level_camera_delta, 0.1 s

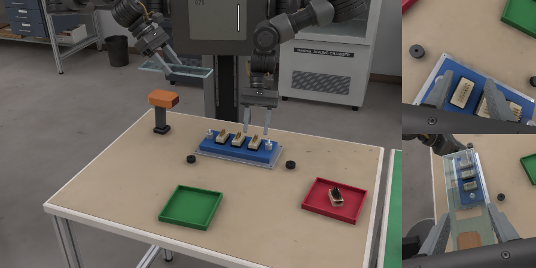R -110 486 1221, 59 77 -26, -40 0 -92, 56. L 131 649 1102, -16 81 -57, -98 -8 16, 48. Camera 744, -2 51 86, 100 5 0

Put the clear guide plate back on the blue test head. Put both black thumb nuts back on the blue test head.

R501500500500500500490 L522499483514486501500
